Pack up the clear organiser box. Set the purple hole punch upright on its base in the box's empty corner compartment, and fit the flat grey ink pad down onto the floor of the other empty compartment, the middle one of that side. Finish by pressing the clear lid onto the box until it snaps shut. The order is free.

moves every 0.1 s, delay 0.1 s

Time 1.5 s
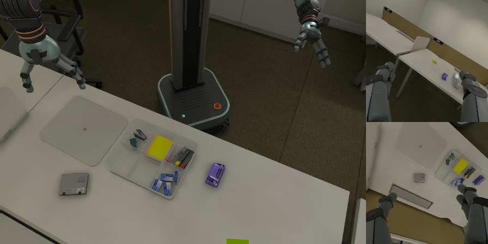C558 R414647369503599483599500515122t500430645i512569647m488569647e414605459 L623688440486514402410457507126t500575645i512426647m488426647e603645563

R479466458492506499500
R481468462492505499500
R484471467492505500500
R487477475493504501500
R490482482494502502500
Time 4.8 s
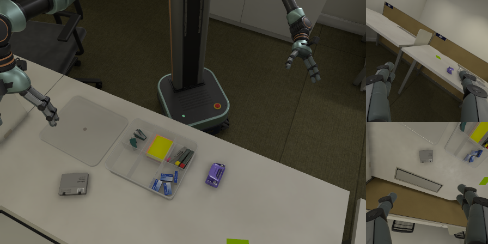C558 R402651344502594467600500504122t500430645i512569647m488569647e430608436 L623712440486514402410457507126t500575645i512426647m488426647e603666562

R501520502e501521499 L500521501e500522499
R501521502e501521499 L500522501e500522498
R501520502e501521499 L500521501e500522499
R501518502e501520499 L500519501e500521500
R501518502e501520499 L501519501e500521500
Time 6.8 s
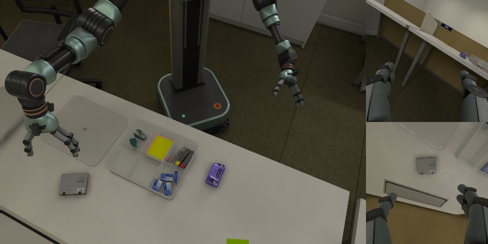C558 R402696344502594466600500504122t500430645i512569647m488569647e430653436 L623757440486514402410457507126t500575645i512426647m488426647e603711562

R500521502e501522499 L500522501e500523499
R501521501e501522499 L500522501e500523499
R501522501e501522499 L500522501e500522498
R501519501e501521499 L501520501e500521499
R501519502e501521500 L500520501e500521499
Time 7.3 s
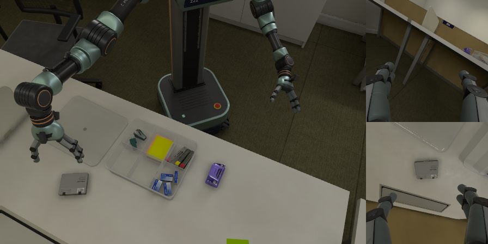C558 R402708344502594466600500504122t500430645i512569647m488569647e430665436 L623769440485514402410457507126t500575645i512426647m488426647e603722562

R500518502e501521500 L500520501e500521499
R500519502e501521499 L500521501e500521499
R500520502e501521499 L501521501e500522499
R501520501e501521499 L501520500e500522499
R501519501e501521499 L500519501e500522500
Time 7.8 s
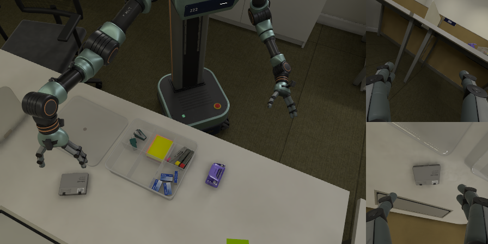C558 R402718344502594467600500504122t500430645i512569647m488569647e430676436 L623779440486514402410457507126t500575645i512426647m488426647e603733562

R501517501e501521499 L500518501e501522501
R501513501e501518499 L500514501e501520503
R500510502e501513499 L501511501e501515501
R500507502e501508499 L500508501e500509500
hold
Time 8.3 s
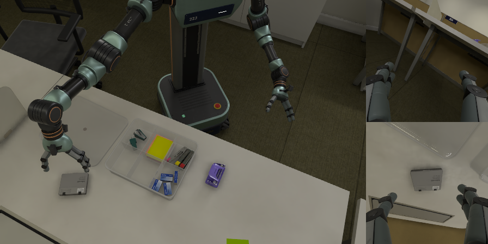C558 R402726344502594466600500504122t500430645i512569647m488569647e430685436 L623787440486514402410457507126t500575645i512426647m488426647e603743563

L500501501
hold
hold
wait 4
R501503501t500504501i500498501m500498501
R501508500t500514503i500490502m500490502
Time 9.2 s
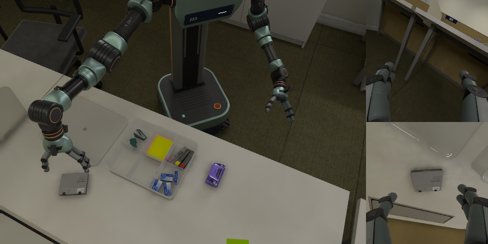C558 R402727344502594466600500504122t500430645i512569647m488569647e430686436 L623788440486514402410457507126t500575645i512426647m488426647e603744563

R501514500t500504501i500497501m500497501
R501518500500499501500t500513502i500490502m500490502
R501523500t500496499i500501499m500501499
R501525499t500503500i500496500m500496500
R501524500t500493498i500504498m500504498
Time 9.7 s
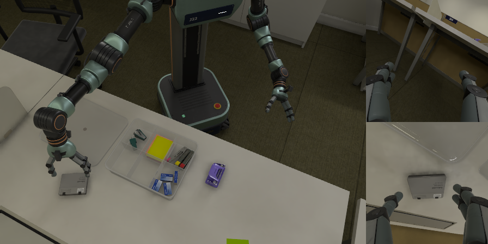C558 R402737343502594467600500505105t500439647i512561648m488561648e431688436 L623788440486514402410457507126t500575645i512426647m488426647e603744563

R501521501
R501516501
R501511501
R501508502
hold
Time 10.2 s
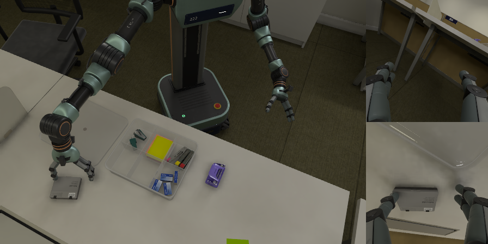C558 R402744343500594466600502505114t500434645i512564647m488564647e433689436 L623788441486514402410457507126t500575645i512426647m488426647e603744563

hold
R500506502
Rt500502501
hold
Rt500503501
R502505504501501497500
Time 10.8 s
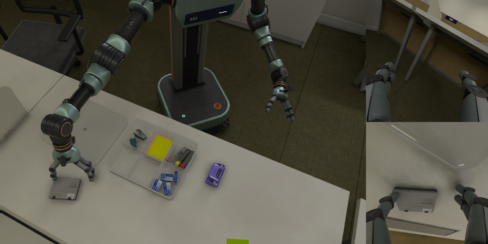C558 R402745343499594466600503505115t500433645i512564647m488564647e433690436 L623788440485514402410457507126t500575645i512426647m488426647e603744563

R503505505501502496500t500504501
R506504507501504495500
R509504510501507495500t500506502
R511504512501508495500
R511504512501509495500t500507502
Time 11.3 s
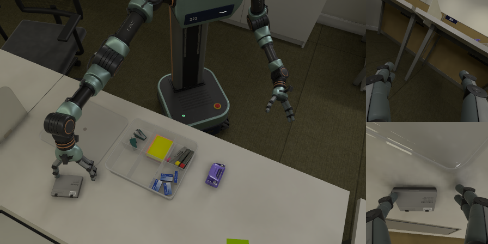C558 R404744345499594465600501498116t500431644i512564647m488564647e431695439 L623788440485514402410457507126t500575645i512426647m488426647e603744563

R511504511501509495500t500508502
R511505509501508496500t500508502
R509505508501506497500
R507506506501504497500t500508502
R504506504
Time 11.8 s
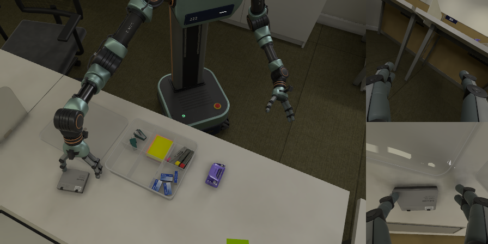C558 R409744348496594465599499486114t500434645i512564647m488564647e427702445 L623788440485514402410457507126t500575645i512426647m488426647e603744563

Rt500507502
hold
Rt500507503
R502505502
R502502502
R501498502t500508502
R498492500502501497500
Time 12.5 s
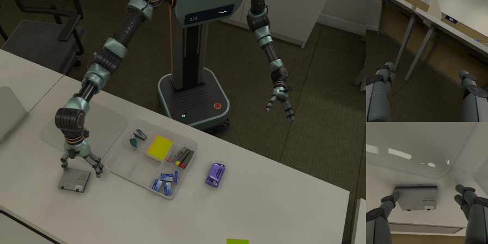C558 R409743349496594466599499485113t500435646i512564647m488564647e427703445 L623788440486514402410457507126t500575645i512426647m488426647e603744563

R494487498503501498500
R487489496504502500500t500502500
R483495495506502501500t500495498
R488503497505501501500t500494498
R494508499t500494498
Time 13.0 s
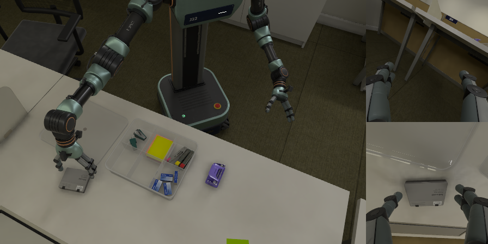C558 R404741347496596473599499483109t500439647i512564647m488564647e431695439 L623788440486514402410457507126t500575645i512426647m488426647e603744563

R497511501
R499509501
R500507501
R501504501
R501501501
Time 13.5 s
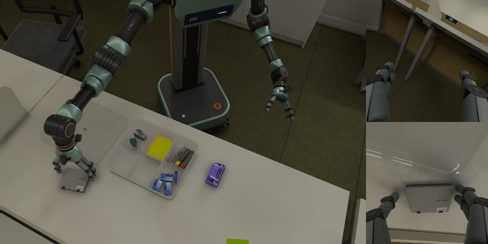C558 R403746347496597474599500483113t500434645i512564647m488564647e433692436 L623788440486514402410457507126t500575645i512426647m488426647e603744563

hold
R500500501
R500500501
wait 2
Rt500510500i500491500m500491500
Rt500514500i500487500m500488500
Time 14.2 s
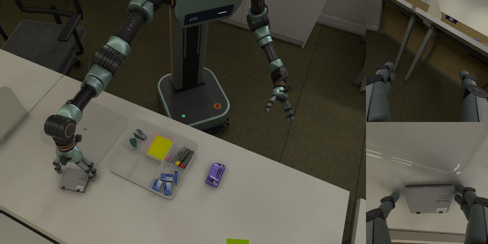C558 R403746347496597474599500483113t500434645i512565646m488564647e433692436 L623788440486514402410457507126t500575645i512426647m488426647e603744563

Rt500512500i500487500m500488500
Rt500498500i500498501m500499500
Rt500501501i500497502m500497501
Rt500508501i500494502m500493501
Rt500514501i500488501m500489501
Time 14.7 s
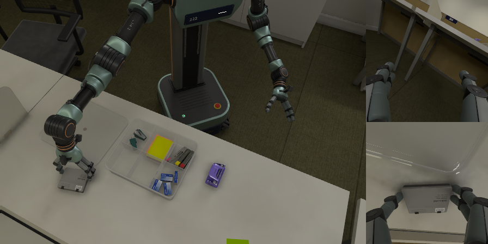C558 R403746347496596474599499483097t500443646i512557646m488556647e433692436 L623788440486514402410457507126t500575645i512426647m488426647e603744563

R500501501i500488501
Rt500512500i500487500m500487500
hold
Rm500487500
Rt500513500
hold
R499499501 L500497500
R499493501e502492499 L500491500e500493499
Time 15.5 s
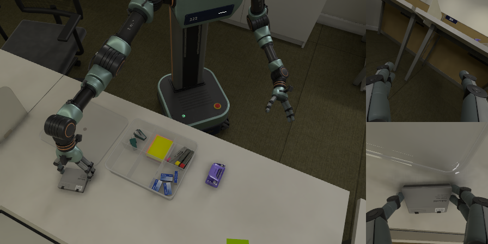C558 R403746347496596474599499483091t500446646i512554646m488554647e433692436 L623788440486514402410457507126t500575645i512426647m488426647e603744563

R500483501e502483499 L500483501e500484499
R501473501e501477499 L500475501e500477500
R501469502e500476499 L501471502e501476502
R500471502e501476499 L501473501e501477501
R500475501e501477499 L500478501e500478499
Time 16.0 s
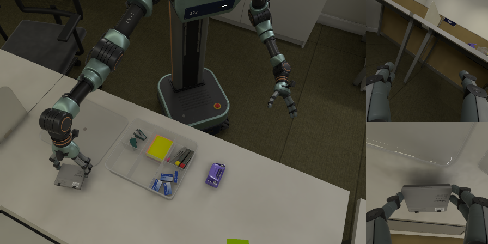C558 R403736347496597474599500483091t500445646i512554646m488553647e433684436 L623777440485514402410457507126t500575645i512426647m488426647e603736564

R500477501e501477499 L500478500e499478498
R501479501e502477499 L500480501e499478497
R501486502e502482499 L500487501e499483496
hold
hold
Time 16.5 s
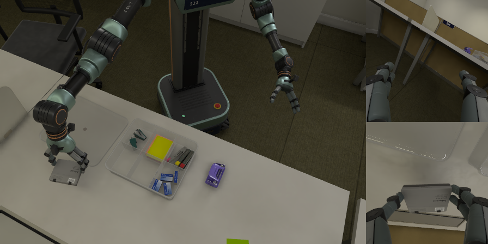C558 R403727347496597474599500483091t500445646i512554646m488553647e433673436 L623769440486515402410457507126t500575645i512426647m488426647e603725563

hold
hold
hold
R508495502500507496500 L501499501
R517492502500515491500
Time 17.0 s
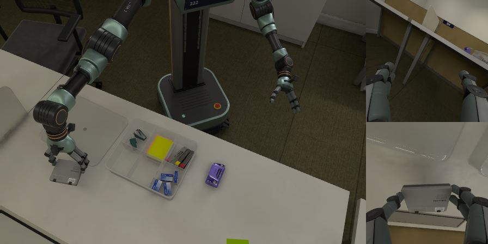C558 R404726347497597475598498480091t500445646i512554646m488553647e433673436 L623769440486514402410457507126t500575645i512426647m488426647e603725563

R530488502501525484500
R539485502502533479500
R544483502504536477500
R545483503505537476500
R547483503507538475500
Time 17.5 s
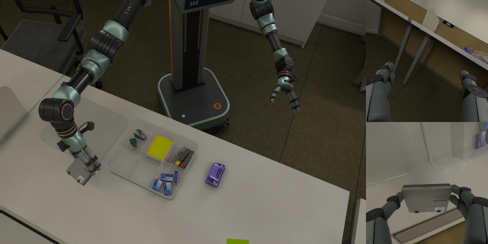C558 R421721347514596476572473436091t500445646i512554646m488553647e434675437 L623769440486514402410457507126t500575645i512426647m488426647e603725563

R546485504509537475500
R547487504510536475500
R546489504511534475500
R548492504513534474500
R547495504514532474500
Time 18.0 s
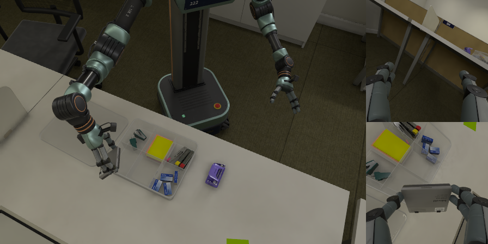C558 R448714348541587474498472404091t500445646i512554646m488553647e435682440 L623769440486514402410457507126t500575645i512426647m488426647e603725563

R542499504513527477500
R535501504511522480500
R526502503508515485500
R520502502505511489500
R512501502503506494500
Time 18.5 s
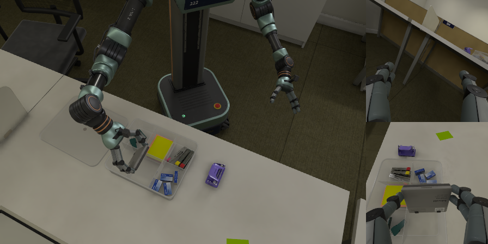C558 R464715349557577471461494408091t500445646i512554646m488553647e435688443 L623769440486514402410457507126t500575645i512426647m488426647e603725563

R507500502502504496500
R503499501
R501499501
hold
hold
hold
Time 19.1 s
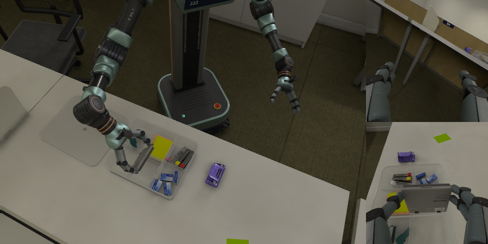C558 R467715349559575470456499410091t500445646i512554646m488553647e435690444 L623769440486514402410457507126t500575645i512426647m488426647e603725563

hold
hold
R500498500
hold
R500499501
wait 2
R500501502
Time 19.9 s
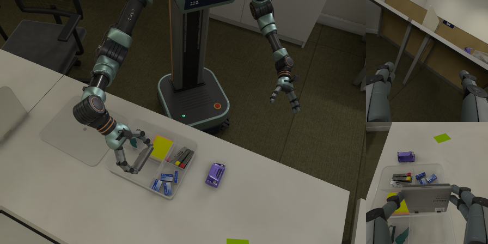C558 R467715349559575470456499410091t500445646i512554646m488553647e435690444 L623769440486514402410457507126t500575645i512426647m488426647e603725563

R499506502499499499500
R499512502
R499517502500499499500
R500520502
R500521501
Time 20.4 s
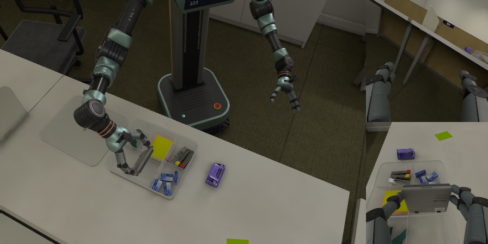C558 R466721349561574470457499410091t500445646i512554646m488553647e435691445 L623769440486514402410457507126t500575645i512426647m488426647e603725563

R500520501
R500518501
R500514502
R500509502
R500504501
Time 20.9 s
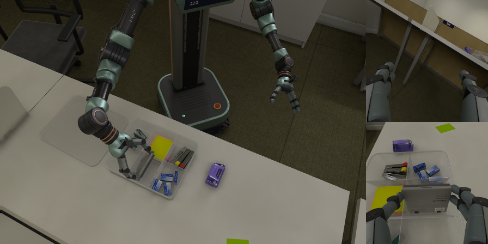C558 R466732349561574470457499410091t500445646i512554646m488553647e437694446 L623769440486514402410457507126t500575645i512426647m488426647e603725563

hold
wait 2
Rt500509501i500493501m500492501
Rt500503500i500498500m500498500
Rt500499500i500501500m500501500
Rt500498500i500502500m500502500
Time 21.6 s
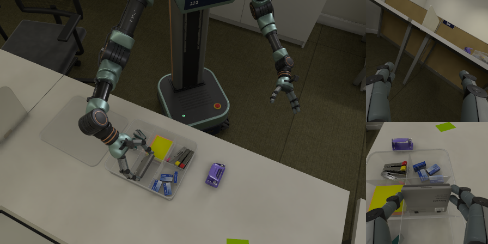C558 R466732349560574470457499410093t500444646i512554646m488554647e437694446 L623769440486514402410457507126t500575645i512426647m488426647e603725563

Rt500497500i500504500m500504500
Rt500496500i500505500m500505500
Rt500495500i500506500m500508500
Ri500504500m500508500
R500499501i500502500m500508499
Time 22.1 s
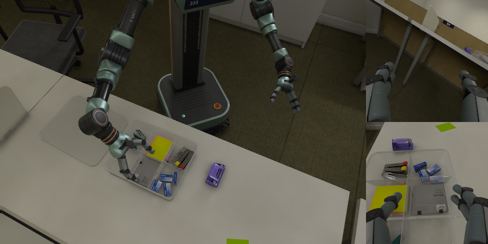C558 R466732349561574470457499410103t500439646i512560646m488558647e437694446 L623769440486514402410457507126t500575645i512426647m488426647e603725563

hold
hold
Rm500504499
hold
hold
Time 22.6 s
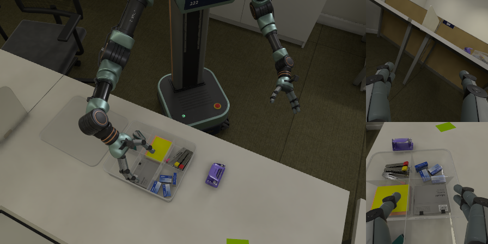C558 R466732349561574470457499410108t500437646i512561646m488563647e437694446 L623769440486514402410457507126t500575645i512426647m488426647e603725563

Rm500502499
Rm500501499
hold
R500498501t500498500i500503500m500502500
R500492501t500495500i500506500m500504501
R502485501500499500500t500495500
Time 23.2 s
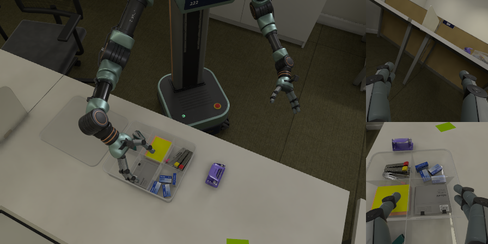C558 R466732349561574470457499410109t500437646i512561647m488564646e437694446 L623769440486514402410457507126t500575645i512426647m488426647e603725563

R515479500499497502500
R533479499499496504500
R551484498500496506500m500499500
R559492498501497506500
R565497498502499506500
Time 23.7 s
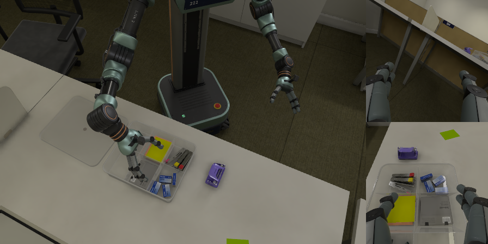C558 R477724348558577473461496408119t500432646i512567646m488568647e443694442 L623769440486514402410457507126t500575645i512426647m488426647e603725563

R565499499503501505500
R563500500504502505500
R564501501504503505500
R556501501503504504500
R547501501503504503500
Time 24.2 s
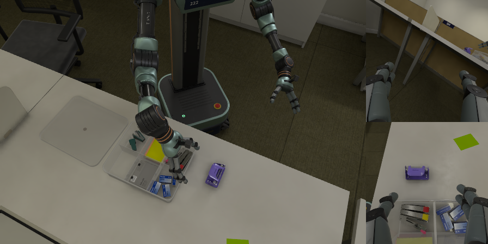C558 R511724347550583477461498408118t500432646i512567646m488567647e469694437 L623769440486514402410457507126t500575645i512426647m488426647e603725563

R536501501502504503500
R525500501501503502500
R516500502501502501500
R508500501
R503500501
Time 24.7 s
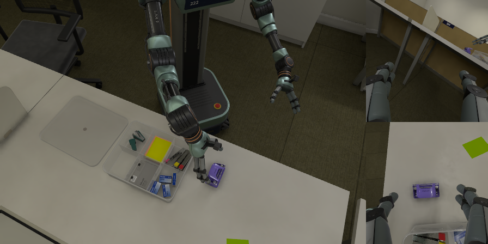C558 R528725347545586477455500411118t500432646i512567646m488567647e483691436 L623769440486514402410457507126t500575645i512426647m488426647e603725563

hold
hold
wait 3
R498499501
hold
hold
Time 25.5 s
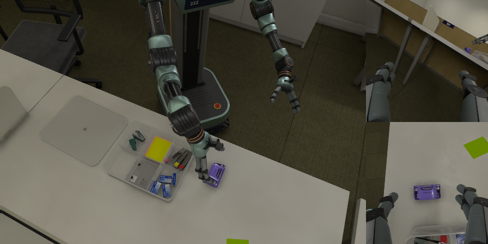C558 R529726347545586477455500411118t500432646i512567646m488567647e483691436 L623769440486514402410457507126t500575645i512426647m488426647e603725563

hold
R500502500t500504500i500498500m500498500
R501507500t500504501i500496501m500497501
R503514499500499501500t500503500i500496500m500497500
R504519499t500502501i500497501
